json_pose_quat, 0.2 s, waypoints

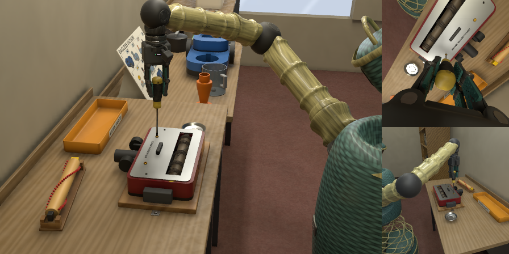R 677 -288 202, 0 0 -100, 93 36 0, 31. Camera 432 1051 744, 9 -89 -44, -99 -11 2
{"arm": {"position": [0.677, -0.288, 0.202], "rotation": [0.002, -0.567, -0.824, 0.000], "gripper": 0.031}}

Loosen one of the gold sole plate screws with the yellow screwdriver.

{"arm": {"position": [0.678, -0.288, 0.199], "rotation": [0.002, -0.363, -0.932, 0.000], "gripper": 0.021}}
